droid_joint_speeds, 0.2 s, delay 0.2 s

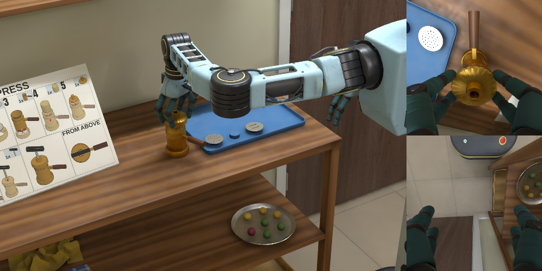R joints 22 9 -39 104 23 -115 -45, 406 -63 -25, 0 0 -100, 0 100 0, 112, tips 19 -66 131, 19 66 131, -19 66 131, -19 -66 131. L joints 61 91 -60 94 -93 86 119, 423 534 122, 9 5 -99, -43 90 1, 51, tips 19 33 130, 19 -34 131, -19 -34 131, -19 34 131. Torso joints 646. Base. Camera -991 1034 948, 79 -33 -51, -41 -91 -5

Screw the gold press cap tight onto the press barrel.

[0.00, 0.00, 0.00, 0.01, 0.00, 0.00, 0.00, 0.00, 0.000, 0.000, 0.000, 0.000, 0.000, 0.000, 0.000, 0.000, 0.000, 0.000, 0.000, 0.000, 0.02, -0.16, 0.04, -0.22, 0.03, 0.16, -0.10, 0.68, 0.000, 0.000, 0.000, 0.000, 0.000, 0.000, 0.000, 0.000, 0.000, 0.000, 0.000, 0.000, 0.000, 0.000, 0.000, 0.00]
